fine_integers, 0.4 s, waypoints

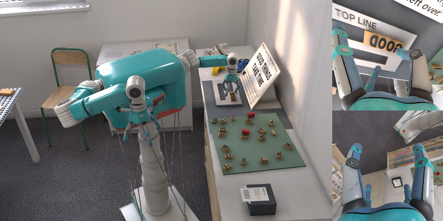R 445 -184 439, -1 0 -100, 0 100 0, 126, tips 0 -73 123, 72 0 123, 0 72 123, -72 0 123. L -70 625 82, 4 -6 -100, 81 59 0, 49, tips 0 31 123, 95 0 109, 0 -31 123, -95 0 109. Base. Camera 1445 -520 1288, -74 33 -58, 46 89 -8
44532,-18381,43933,7,-31363,-26,12610,0,-7257,12321,7238,0,12328,0,7238,12328,-7239,0,12328,-7043,62459,8154,13929,27426,-586,4901,0,3101,12325,9519,0,10928,0,-3140,12296,-9511,0,10941,0,0,0

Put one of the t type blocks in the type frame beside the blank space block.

44572,-18351,43921,8,-31357,-29,12610,0,-7253,12323,7235,0,12329,0,7235,12329,-7235,0,12329,720,58648,8173,23354,20280,-1041,4902,0,3079,12318,9576,0,10877,0,-3168,12284,-9623,0,10826,-22,1,4
